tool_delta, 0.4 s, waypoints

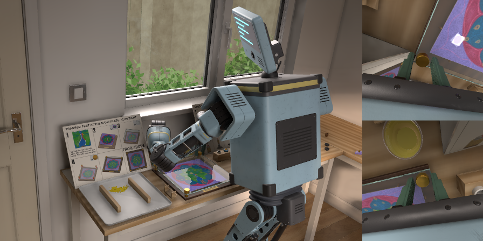R 180 1004 1964, 0 100 0, 84 0 54, 34. L -55 1003 1807, 0 100 0, 69 0 -72, 35. Base. Camera 1051, 3 38 92, 100 -8 0

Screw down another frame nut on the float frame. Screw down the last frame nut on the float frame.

R501500501500500433501 L501500502500500431500 B500500500
